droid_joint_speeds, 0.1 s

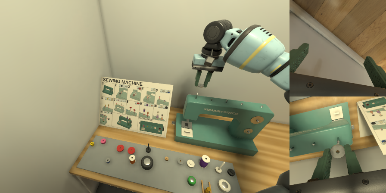R joints 110 50 -74 76 87 -107 53, 555 -390 1101, 0 0 -100, 46 89 0, 27. L joints 3 8 0 33 2 -15 90, 46 355 372, 3 12 -99, -100 1 -3, 110. Torso joints 466. Base. Head -15 38. Camera 159 -23 1397, 76 -21 -61, -26 -96 0

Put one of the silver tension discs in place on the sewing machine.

[-0.12, 0.04, 0.00, 0.07, -0.04, 0.11, 0.02, 0.81, 0.00, 0.00, 0.00, 0.00, 0.00, 0.00, 0.00, 0.00, 0.000, 0.000, 0.000, 0.00, 0.00, 0.00]
